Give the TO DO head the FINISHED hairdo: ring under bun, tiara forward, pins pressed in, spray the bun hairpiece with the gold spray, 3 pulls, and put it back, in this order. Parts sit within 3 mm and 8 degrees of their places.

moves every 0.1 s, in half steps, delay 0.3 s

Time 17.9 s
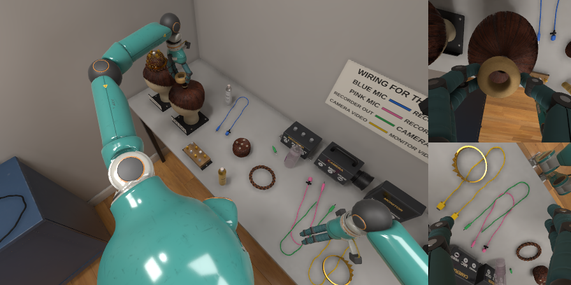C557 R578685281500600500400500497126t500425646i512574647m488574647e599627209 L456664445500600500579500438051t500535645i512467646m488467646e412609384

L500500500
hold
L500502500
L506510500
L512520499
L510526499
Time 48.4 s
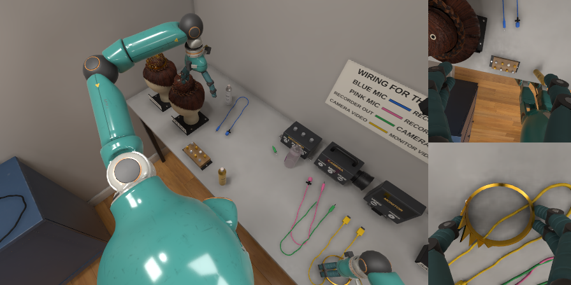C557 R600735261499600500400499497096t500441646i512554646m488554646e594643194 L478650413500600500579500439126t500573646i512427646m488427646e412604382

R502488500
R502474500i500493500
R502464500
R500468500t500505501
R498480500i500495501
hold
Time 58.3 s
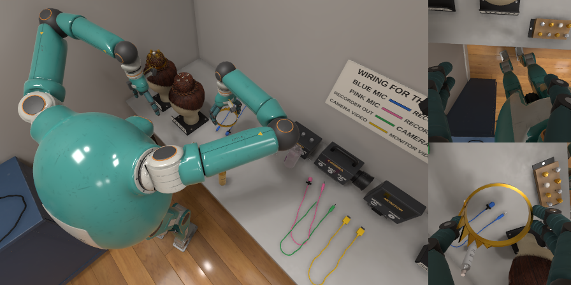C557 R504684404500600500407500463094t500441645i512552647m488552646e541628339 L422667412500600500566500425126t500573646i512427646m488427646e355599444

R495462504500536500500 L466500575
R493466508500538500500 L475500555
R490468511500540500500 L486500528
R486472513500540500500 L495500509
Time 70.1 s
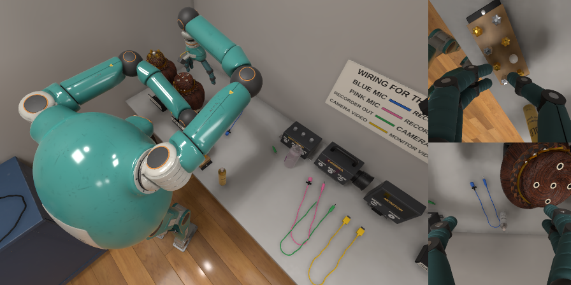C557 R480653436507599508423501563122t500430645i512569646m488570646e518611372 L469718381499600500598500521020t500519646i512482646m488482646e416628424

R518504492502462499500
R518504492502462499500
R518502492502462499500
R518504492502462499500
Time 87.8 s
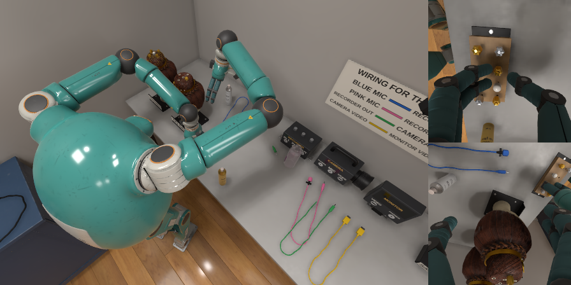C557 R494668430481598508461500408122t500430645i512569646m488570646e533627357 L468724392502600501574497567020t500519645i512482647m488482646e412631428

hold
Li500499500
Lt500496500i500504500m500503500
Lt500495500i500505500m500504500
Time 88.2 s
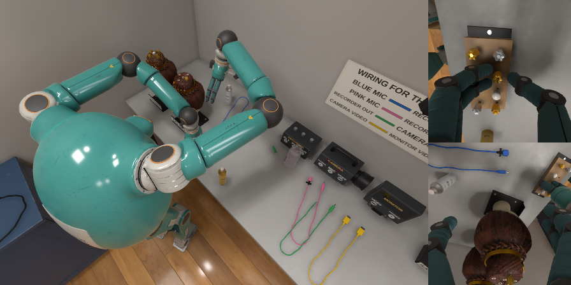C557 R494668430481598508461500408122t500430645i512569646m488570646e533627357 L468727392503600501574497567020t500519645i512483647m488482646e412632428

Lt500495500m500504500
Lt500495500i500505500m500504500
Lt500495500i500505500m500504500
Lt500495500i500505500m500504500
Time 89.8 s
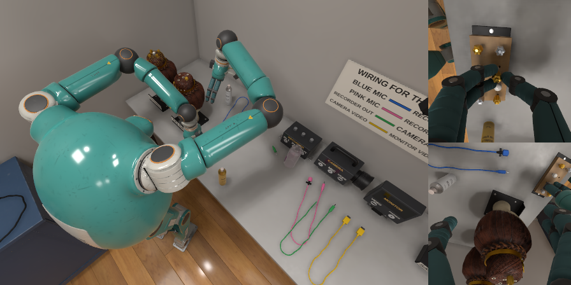C557 R494668430481598508461500408122t500430645i512569646m488570646e533627357 L468718392503600501575497566005t500511646i512490647m488489646e411625429

L495394504499518503500
L490394507499518503500
L486396513500518500500t500496498
L477400521500520500500
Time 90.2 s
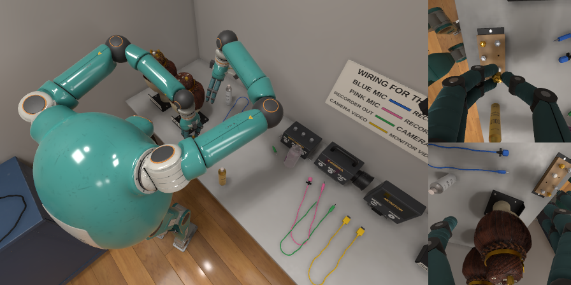C557 R494668430481598508461500408122t500430645i512569646m488570646e533627357 L468698392503600501582497557005t500511646i512490647m488489646e407613431

L468404530499520503500
L459412540499518503500
L456420548501518502500
L463426563501520502500
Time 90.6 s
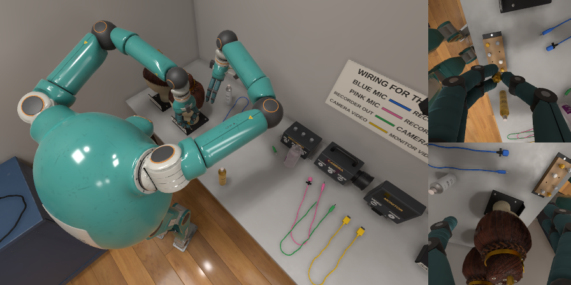C557 R494668430481598508461500408122t500430645i512569646m488570646e533627357 L464676396503600500589497545005t500511646i512490647m488489646e397602433

L477432574501520502500
L491438583499518503500e464484508
L504442586499518503500
L516444589500520500500
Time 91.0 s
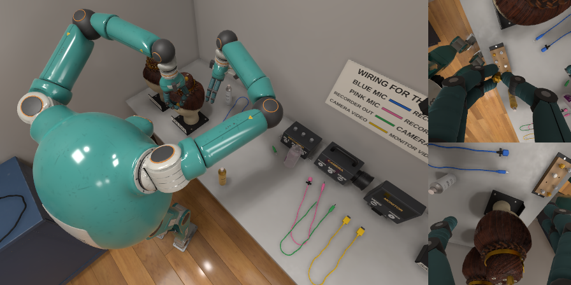C557 R494668430481598508461500408122t500430645i512569646m488570646e533627357 L456658407502600500595498532005t500511646i512490647m488489646e385596437

L523450590502520499500
L527458593501520502500
L529470594501522502500
L528500586502524499500
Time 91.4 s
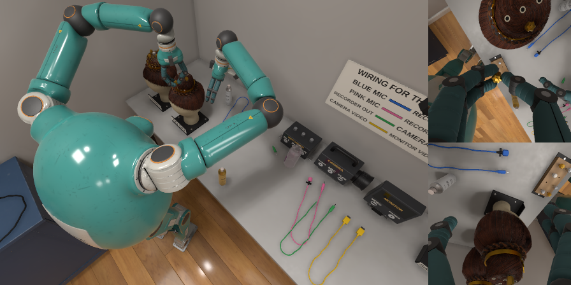C557 R494668430481598508461500408122t500430645i512569646m488570646e533627357 L457646426501600499598499518005t500511646i512490647m488489646e383595437

L524530573502524499500
L514544544501518502500
L506542517502510499500
L502526504502504499500
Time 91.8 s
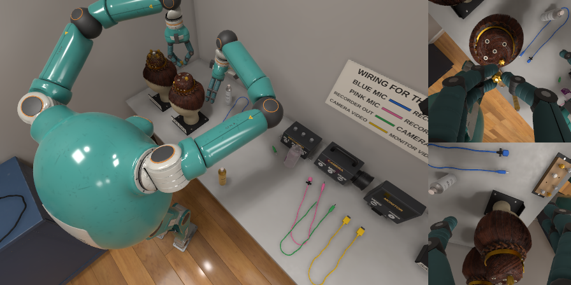C557 R494668430481598508461500408122t500430645i512569646m488570646e533627357 L463643445500600499600500502005t500511646i512490647m488489646e390599436

L500510500
hold
hold
L500504500503500501500
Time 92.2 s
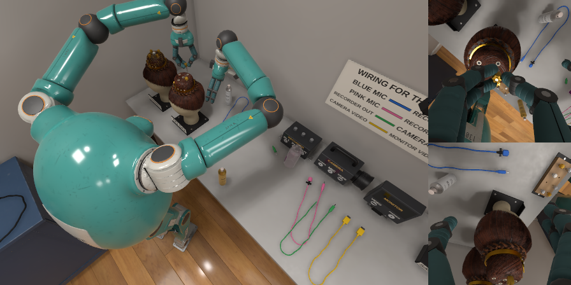C557 R494668430481598508461500408122t500430645i512569646m488570646e533627357 L464650449500600500600500495005t500511646i512490647m488489646e391602437

L502508499506500504500
L501508497506500504500
L501508497504500505500
L500512500
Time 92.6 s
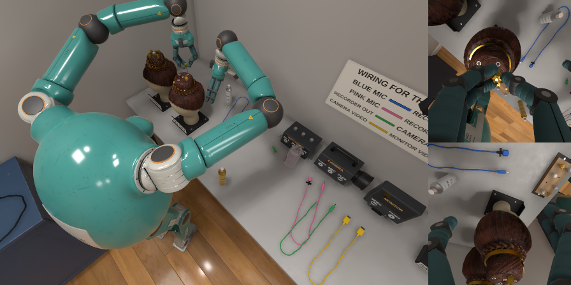C557 R494668430481598508461500408122t500430645i512569646m488570646e533627357 L464650449499600501600501495005t500511646i512490647m488489646e391602437

L502516499501500502500
L501518502
L500516500
L500510500
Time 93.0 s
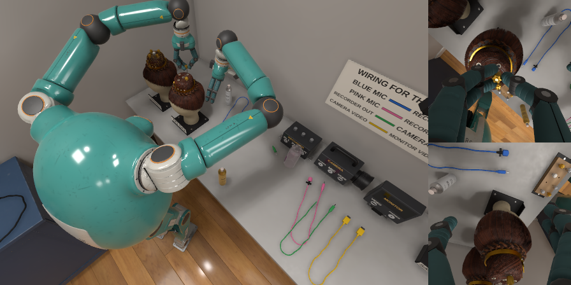C557 R494668430481598508461500408122t500430645i512569646m488570646e533627357 L464653449496600504600504495005t500511646i512490647m488489646e392603437

hold
hold
hold
L500502500t500493497i500507497m500505498
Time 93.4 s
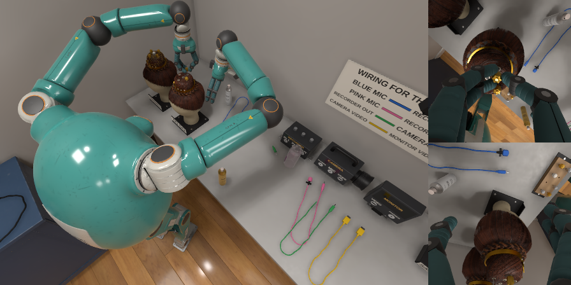C557 R494668430481598508461500408122t500430645i512569646m488570646e533627357 L464655449496600504600504495005t500511646i512490647m488489646e392604437

L500506500t500492496i500508496m500506497
L500510500t500491496m500507497
L500512500i500507498m500506498
Li500507498
hold
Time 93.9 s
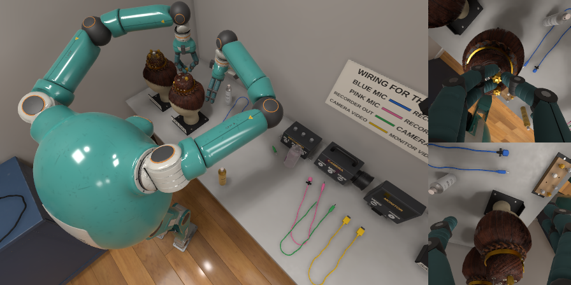C557 R494668430481598508461500408122t500430645i512569646m488570646e533627357 L464656449496600504600504495003t500510645i512491646m488490646e392604437

hold
hold
Lt500494498i500506498m500504499
Lt500498499i500502499m500501499
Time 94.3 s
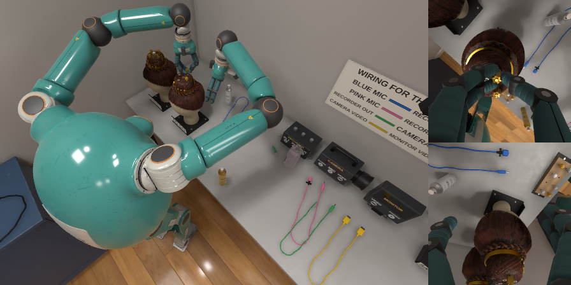C557 R494668430481598508461500408122t500430645i512569646m488570646e533627357 L464657449496600504600504495003t500510645i512491646m488490646e392605437

Lt500501500i500499500m500499500
Lt500502500i500498500m500498500
Lt500503500i500496500m500497500
Lt500504500i500495500m500495500
Lt500507500i500492500m500492500
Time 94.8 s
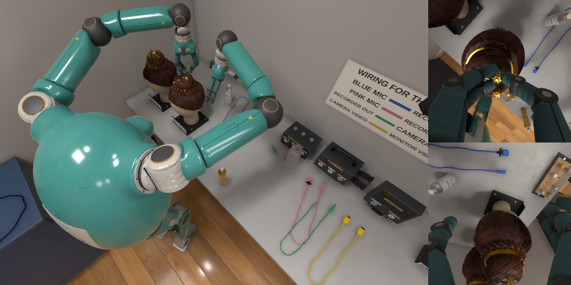C557 R494668430481598508461500408122t500430645i512569646m488570646e533627357 L464657449496600504600504495005t500512645i512490646m488489646e392605437

Li500492500m500491501
hold
Li500499500m500499501
hold
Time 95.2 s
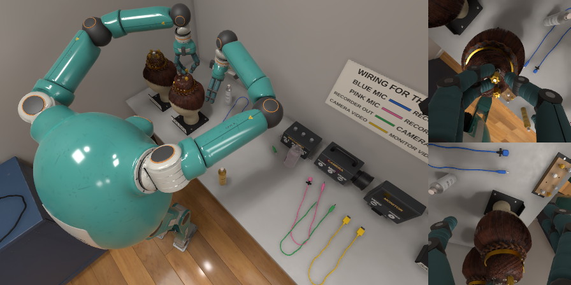C557 R494668430481598508461500408122t500430645i512569646m488570646e533627357 L464657449496600504600504495018t500518646i512483646m488482646e392605437

Lm500502500
L500496500
L498478501496500495500
L498462501492500493500m500501500
L498472501495500494500
L500490500
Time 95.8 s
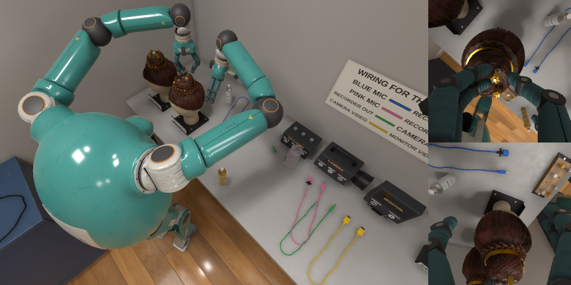C557 R494668430481598508461500408122t500430645i512569646m488570646e533627357 L464657449497600503600504495021t500519646i512482646m488481647e392604438

hold
hold
L489500500
L476500500
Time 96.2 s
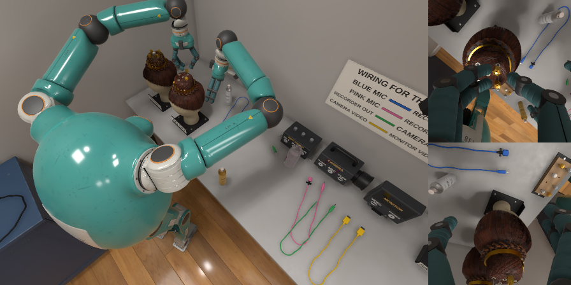C557 R494668430481598508461500408122t500430645i512569646m488570646e533627357 L464652449500600500600500495021t500519646i512482646m488482647e390603438

L468502501
L470504501
L483508501
L496510500
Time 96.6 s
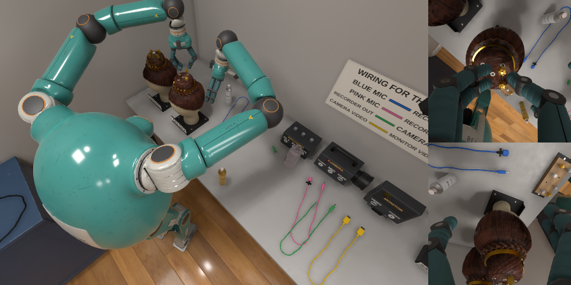C557 R494668430481598508461500408122t500430645i512569646m488570646e533627357 L460652449500600501600500495021t500519646i512482646m488482647e386603439

L500516500
L501524502
L501528502
L501534502
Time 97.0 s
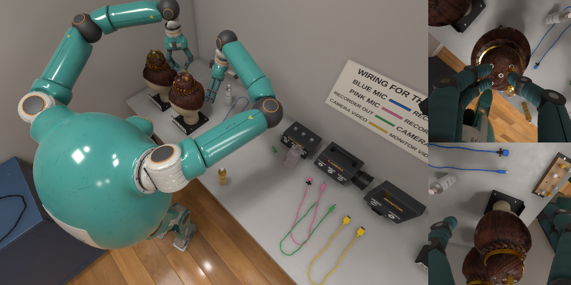C557 R494668430481598508461500408122t500430645i512569646m488570646e533627357 L458653449501600501600499495020t500518645i512482646m488482647e383603441

Lt500503502
hold
L498514501
Lt500504503
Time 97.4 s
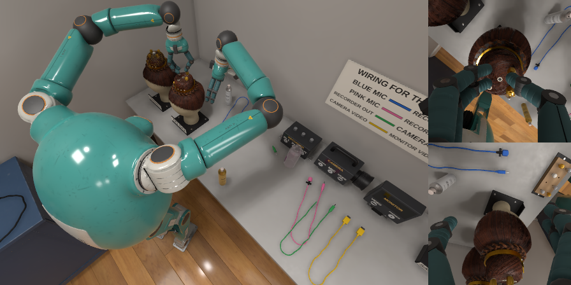C557 R494669430481598508461500408122t500430645i512569646m488570646e533627357 L458656449502600500600498495018t500517644i512482646m488482647e383605441

L498510501t500505503
L496490502
L497466499t500506502
L497436479t500503501
L493430455t500499499
L488476431t500497499e488472492
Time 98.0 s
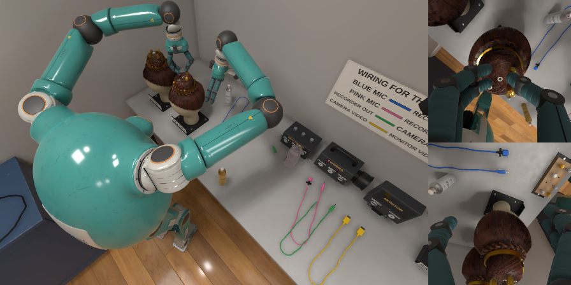C557 R494669430481598508461500408122t500430645i512569646m488570646e533627357 L458655449501600500600499495022t500520647i512482646m488482647e384604441

L486532416e486494502
L487566414t500498499
L488574415
L489578417
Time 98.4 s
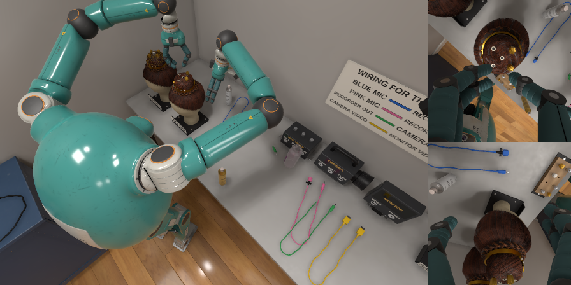C557 R494668430481598508461500408122t500430645i512569646m488570646e533627357 L456647438500600501600500495022t500520646i512482646m488482647e381598439

L491580421
L498584424
L506586427
L513588432
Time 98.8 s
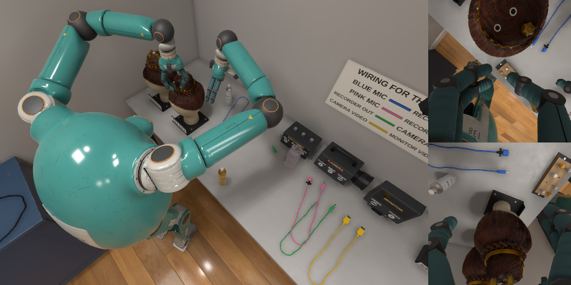C557 R494668430481598508461500408122t500430645i512569646m488570646e533627357 L454662420500600501600500495020t500519645i512482646m488482647e382603441

L521592435
L531594442
L538594448
L543592454e565550468
